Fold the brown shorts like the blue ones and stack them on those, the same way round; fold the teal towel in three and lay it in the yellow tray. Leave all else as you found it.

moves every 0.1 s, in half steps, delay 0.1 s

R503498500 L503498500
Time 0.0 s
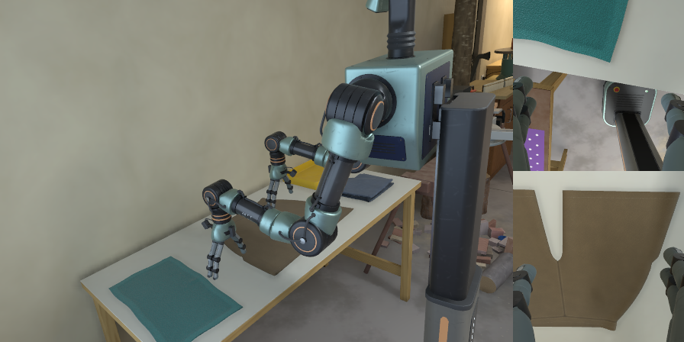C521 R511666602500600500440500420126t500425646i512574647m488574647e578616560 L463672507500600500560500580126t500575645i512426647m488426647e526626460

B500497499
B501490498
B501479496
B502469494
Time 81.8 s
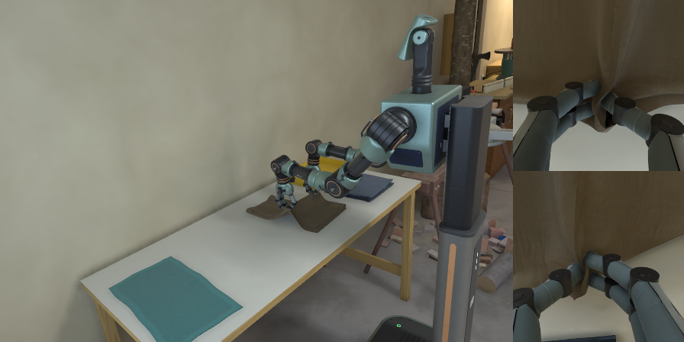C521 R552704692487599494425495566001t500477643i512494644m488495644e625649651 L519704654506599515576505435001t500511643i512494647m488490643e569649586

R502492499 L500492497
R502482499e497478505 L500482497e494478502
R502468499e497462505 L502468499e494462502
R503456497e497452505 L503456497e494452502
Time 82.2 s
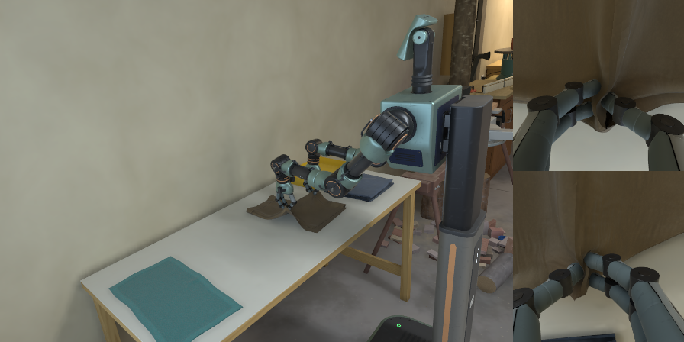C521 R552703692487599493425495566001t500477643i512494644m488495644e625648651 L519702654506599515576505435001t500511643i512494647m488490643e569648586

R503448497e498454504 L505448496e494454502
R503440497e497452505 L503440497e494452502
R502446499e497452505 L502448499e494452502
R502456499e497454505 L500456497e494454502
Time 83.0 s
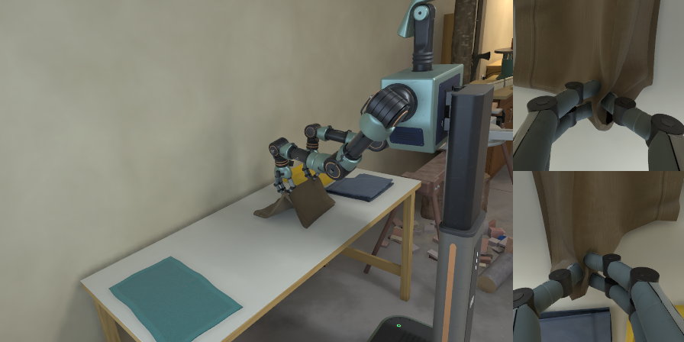C521 R552683692487599493425495566001t500477643i512494644m488495644e625629651 L519683654506599515576505435001t500511643i512495647m488490643e569629586

R504454499e498452507 L503454497e494452502
R503454497e497452505 L502456499e494452502
R502454499e497452505 L502456496e494452502
R502454499e498452507 L502454496e493452501
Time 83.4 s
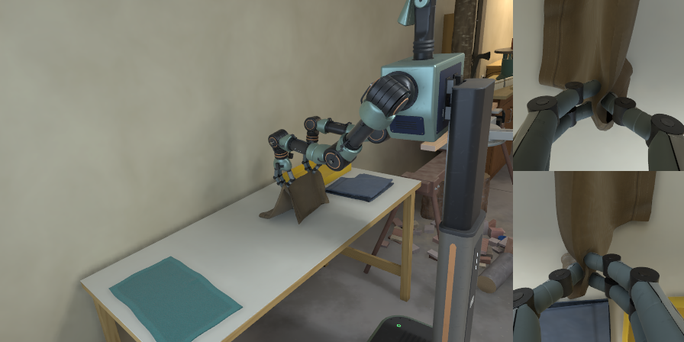C521 R552674692487599493425495566001t500477643i512494644m488495644e625620650 L519674654506599515576505435001t500511643i512495647m488490643e569620586

R502458499e498454507 L503458497e494454502
R503464497e498454507 L502464499e493454501
R504476499e498466507 L502478499e493466501
hold
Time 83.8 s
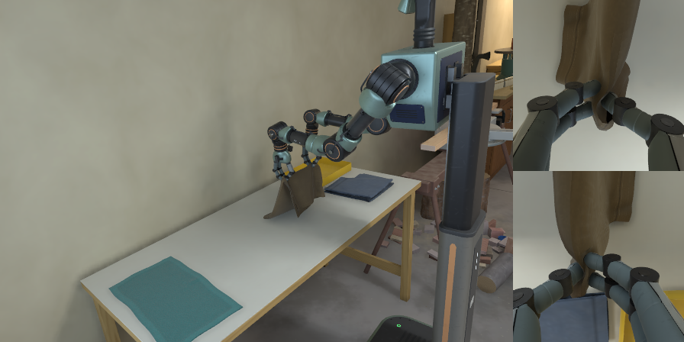C521 R552665692487599494425494566001t500477643i512494644m488495644e625611651 L519665654506599515576505435001t500511643i512495647m488490643e569611586

L502496496
hold
hold
hold
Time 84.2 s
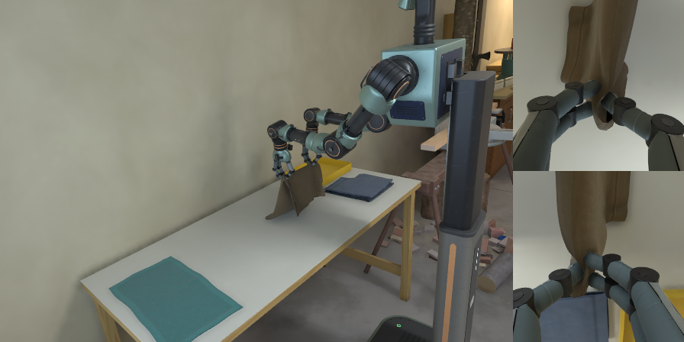C521 R552664693487599494425494566001t500477643i512494644m488495644e625609651 L519664654506599515576505435001t500511643i512494647m488490643e569609586

R503496497
hold
L502496499
hold
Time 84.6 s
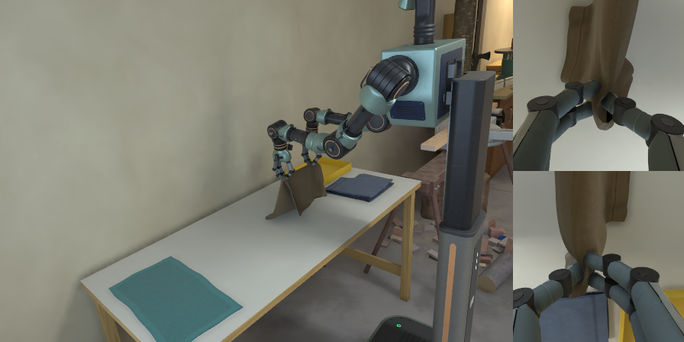C521 R552664692487599494425494566001t500477643i512494644m488495644e625609651 L519664654506599515576505435001t500511643i512495647m488490643e569609586

hold
hold
hold
hold
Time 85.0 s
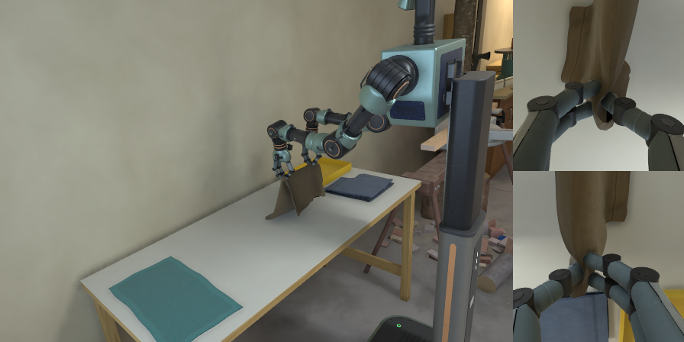C521 R552664692487599494425494566001t500477643i512494644m488495644e625609651 L519664654506599515576505435001t500511643i512495647m488490643e569609586

hold
hold
hold
hold
